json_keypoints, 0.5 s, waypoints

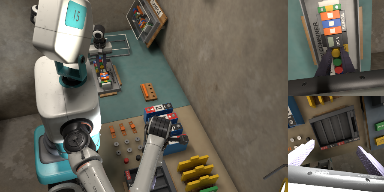R 290 -329 268, 0 0 -100, -42 -91 0, 128. L 249 469 67, 0 0 -100, -100 0 0, 24. Base. Camera 71 -748 1187, 24 62 -75, 95 -30 6
{"right": {"points": [289.9, -329.1, 387.7, 321.0, -262.3, 267.6, 258.5, -396.4, 267.9]}, "left": {"points": [248.8, 468.9, 186.7, 227.3, 469.1, 66.6, 271.3, 469.3, 66.8]}, "base": [0.0, 0.0, 0.000]}

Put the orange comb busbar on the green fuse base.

{"right": {"points": [289.4, -329.9, 387.1, 320.5, -262.9, 267.1, 258.0, -397.1, 267.2]}, "left": {"points": [249.0, 468.9, 191.5, 220.0, 469.3, 71.4, 279.0, 469.3, 71.7]}, "base": [0.1, 0.0, 0.000]}
